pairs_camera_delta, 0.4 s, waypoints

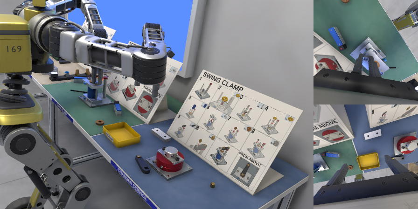R -42 -62 1065, -12 91 40, 58 39 -71, 108. L -274 -105 1295, -13 91 40, -94 -24 24, 18. Base. Camera 567, 12 -91 -40

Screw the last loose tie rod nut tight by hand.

R: position x=+0 y=+0 z=+0 | L: position x=+0 y=+0 z=+0 rotation rx=-1.3 ry=+10.1 rz=+4.5 grip=-18 | base forward=+0 left=+0 turn_left=+0.0
